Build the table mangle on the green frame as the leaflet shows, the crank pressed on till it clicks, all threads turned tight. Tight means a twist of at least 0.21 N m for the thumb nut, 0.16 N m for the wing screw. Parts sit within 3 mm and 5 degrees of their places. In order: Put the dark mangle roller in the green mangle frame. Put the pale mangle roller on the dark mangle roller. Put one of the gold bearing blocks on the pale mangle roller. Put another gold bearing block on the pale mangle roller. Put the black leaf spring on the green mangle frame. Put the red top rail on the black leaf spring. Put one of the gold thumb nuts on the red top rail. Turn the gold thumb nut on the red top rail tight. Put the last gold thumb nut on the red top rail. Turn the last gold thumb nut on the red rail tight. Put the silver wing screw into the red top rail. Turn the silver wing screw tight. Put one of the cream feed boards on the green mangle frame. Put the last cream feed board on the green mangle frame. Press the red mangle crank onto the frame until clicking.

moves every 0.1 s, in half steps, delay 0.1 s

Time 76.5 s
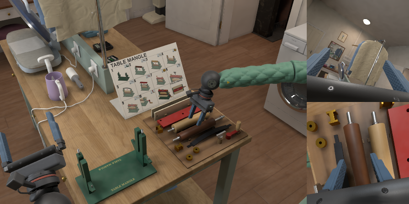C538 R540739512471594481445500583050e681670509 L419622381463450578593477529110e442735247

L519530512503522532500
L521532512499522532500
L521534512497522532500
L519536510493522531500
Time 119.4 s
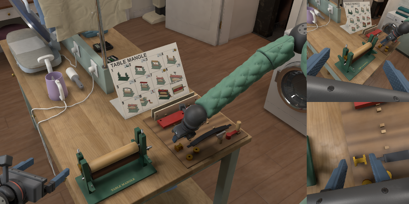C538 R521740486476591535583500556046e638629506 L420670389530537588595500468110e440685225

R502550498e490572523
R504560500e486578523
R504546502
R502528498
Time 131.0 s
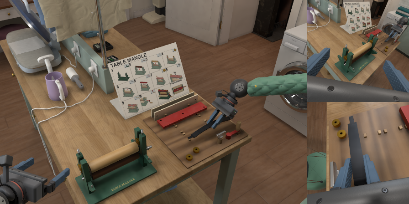C538 R559740507441571461445500583024e711674497 L420670389530537588595500468110e440685225

hold
hold
R504450498
R504404498
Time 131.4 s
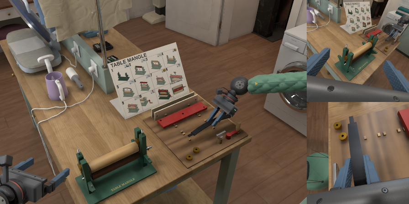C538 R559738508441571461445500583024e711673497 L420670390530537588595500468110e440685225

R504380498e504468496
R500384496e498468500
R491390493e483468506
R477392488e475466512
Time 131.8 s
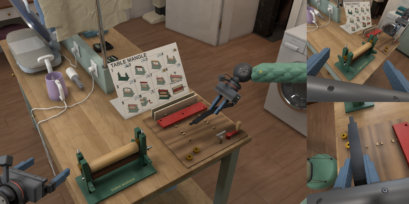C538 R559717507441571461445500583024e714668496 L420670389530537588595500468110e440685225

R452420473500500500500e452468523
R428444459e430470533
R410466451500500500500e418470538
R407478449e410470537
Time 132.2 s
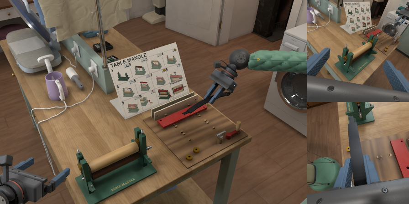C538 R549700502441571461445500583024e706661499 L420670389530537588595500468110e440685225

R407486447502500500500
R407486447
R409484449
R407484449500502500500e391470526
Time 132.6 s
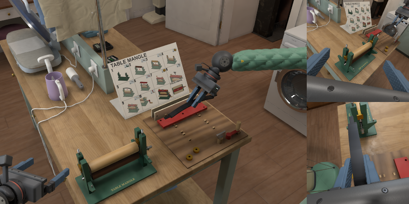C538 R529697491442572462445500583024e688655506 L420671389530537588595500468110e440685225

R407486447500502498500e387466521
R405484447e386466517
R409486449502500500500e388470511
R407486447e385472507
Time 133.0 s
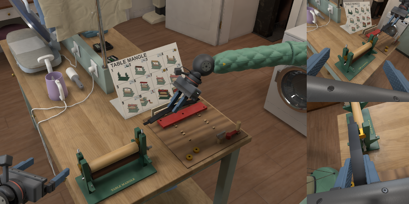C538 R509695480443573462445500584024e667647509 L420670389530537588595500468110e440685225

R407486449e385476503
R405484449500500500500
R407484447
R407484447502502500500
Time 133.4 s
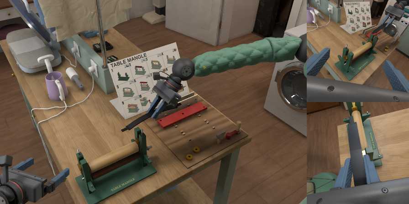C538 R489693469443573462445500584024e645641509 L420670389530537588595500468110e440686225

R407484449502502500500e381476482
R407484447e380480478
R407490449500500500500e382490476
R416502454
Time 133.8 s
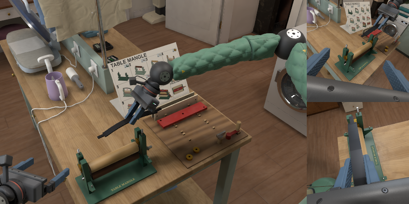C538 R468690457444574463445500584024e622635506 L420670389530537588595500468110e440685225

R437526464
R458552476500500500500
R483570490
R498570498
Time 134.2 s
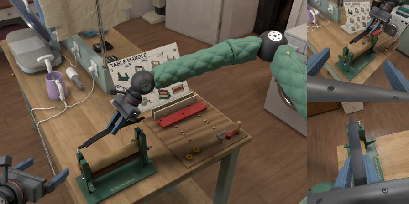C538 R453696449444574463445500584024e606636502 L420671389530537588595500468110e440685225

R506546501
hold
hold
hold
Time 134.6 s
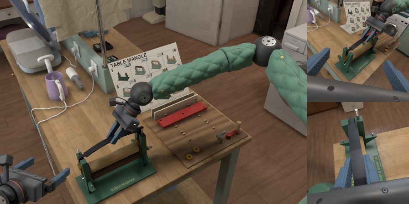C538 R452706449444574463445500584024e604641503 L420670390530537588595500468110e440685225

hold
hold
R504498502
R504502500
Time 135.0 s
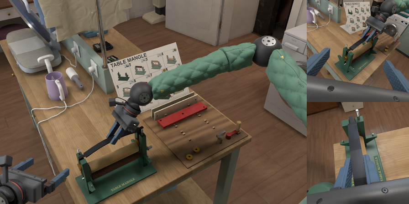C538 R452706449444574463445500584024e604641503 L420670389530537588595500468110e440685225

R504506498
R502508498
R500504498
R496502496500500502500
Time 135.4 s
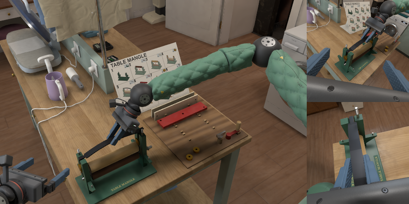C538 R452708449444574463445500584024e604642503 L420670389530537588595500468110e440685225

R498504496497500506500
R502508498495500510500
R504514500e495530506
R506516501498500504500
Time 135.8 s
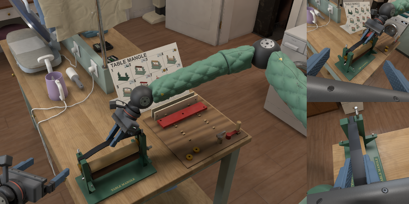C538 R452710449442572462445500584024e604645504 L420670389530537588595500468110e440685225

R504520498
R504522498
R504522498
R504520500
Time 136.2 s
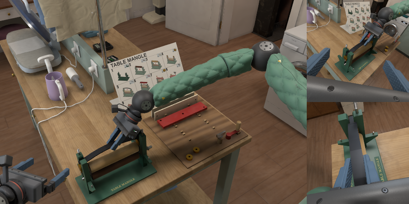C538 R452715449441571461445500584024e604647504 L420670389530537588595500468110e440685225

hold
R504500500
hold
hold
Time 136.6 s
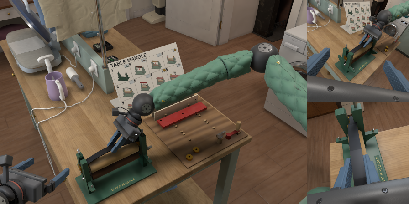C538 R452718449441571461445500584024e604649504 L420670389530537588595500468110e440685225

R504496498500500500510
R504496498500500500507
hold
hold
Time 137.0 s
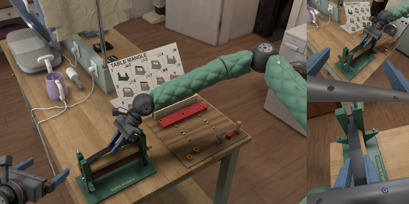C538 R452718449441570461445500584024e604649504 L420670389530537588595500468110e440685225

hold
hold
R502492500
R502456500
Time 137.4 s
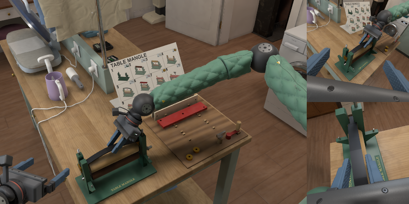C538 R452718449441571461445500584031e604649504 L420670389530537588595500468110e440685225

R504412500500500500534
R515390510
R528398525e524466498
R547438551502500498500e539490508
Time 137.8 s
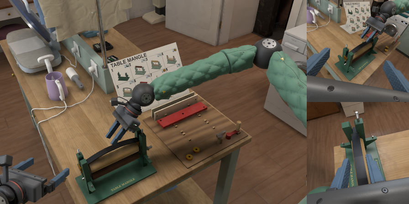C538 R453704450441571461445500584043e607643504 L420670389530537588595500468110e440685225

R563474572e558518520
R574508586e568540525
R576518588500500498500
R576524586
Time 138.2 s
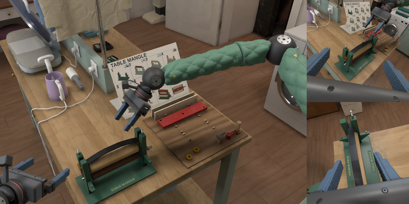C538 R464696463441571462445500584065e621643507 L420670389530537588595500468110e440685225

R573520579502500498500
R572518581502500498500e559532512
R576518584502500498500
R576520584
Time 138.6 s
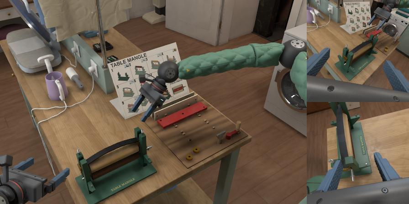C538 R479702481442573463446500584065e637649511 L420670389530537588595500468110e440686225

R576522586500500498500
R576522588500500496500e552530503
R574522584e548524501
R574520584502500498500e544526500
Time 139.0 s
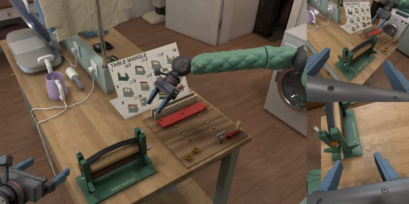C538 R494707499443574463445500584065e652656512 L420670389530537588595500468110e440686225

R574520584502500498500e540530500
R576520584502500498500e540526498
R578522586502500498500e536526498
R574520582502500498500e526524499
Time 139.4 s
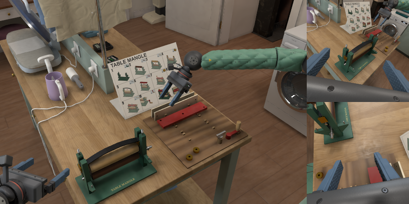C538 R509711518444575464445500584065e664661512 L420670389530537588595500468110e440686225

R574522584e524524498
R569530579500500498500
R563542570502500496500
R544558548
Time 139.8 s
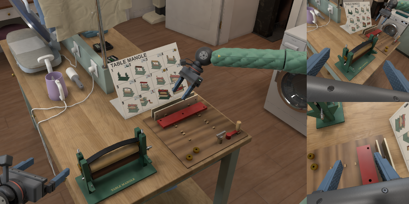C538 R523717535445576464445500584065e673665511 L420670389530537588595500468110e440686225

R527572529
R511580511e485536505
R506576503e479530506
R502550498
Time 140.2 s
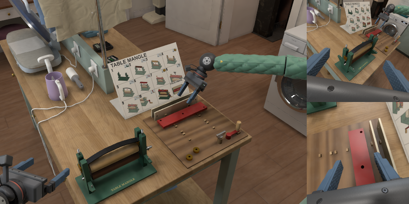C538 R529731543446577465445500584065e674672511 L420670389530537588595500468110e440686225

R504516498
hold
R504496498
hold
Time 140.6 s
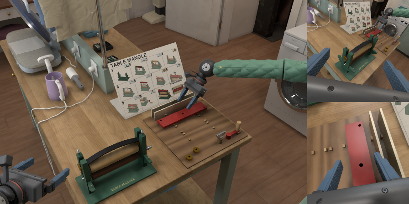C538 R530738543446577465445500584065e674674511 L420670389530537588595500468110e440686225

hold
hold
R500498498
hold
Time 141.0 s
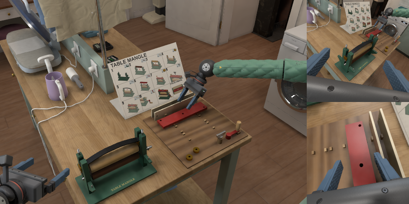C538 R529738543446577465445500584065e674674511 L420670389530537588595500468110e440686225

hold
R504496500
hold
R504510500
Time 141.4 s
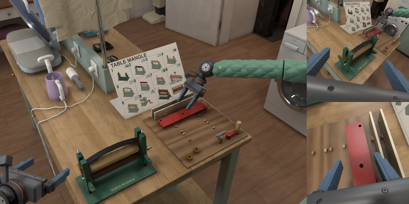C538 R529738543446577465445500584065e674674511 L420670389530537588595500468110e440686225

R502536500
R502556500
R502558498
R504548498
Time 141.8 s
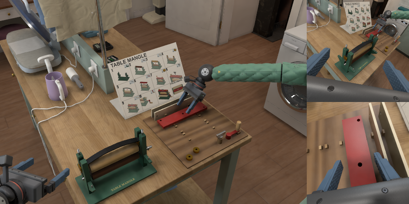C538 R529746543446577465445500584065e673677511 L420670389530537588595500468110e440686225

R504544498
R504532500e480516504
R502518500
R502506500
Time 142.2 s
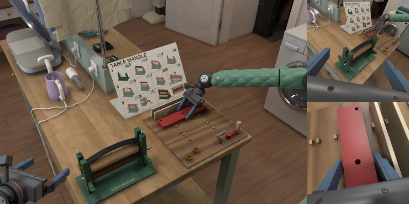C538 R529755543446577465445500584065e672681512 L420670389530537588595500468110e440686225

hold
hold
R502498498500500500460
R502498498500500500460
R502498498500500500460
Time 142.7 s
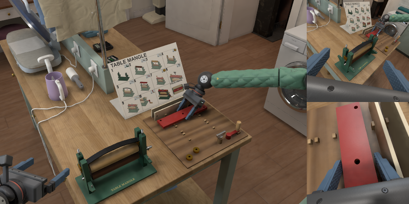C538 R529756543446577465445500584065e671681512 L420670389530537588595500468110e440686225

R504496498500500500460
R504496498500500500490
R504488500500500500490
R502476500500500500490
R502448500
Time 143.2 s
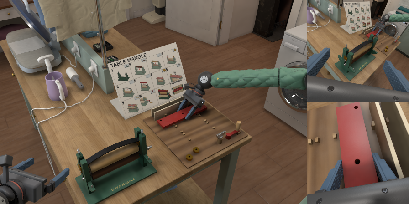C538 R529756543446577465445500584058e672681512 L420670389530537588595500468110e440686225

R502422498
R504406500e500468502
R504408498e494468501
R504440498e492480501
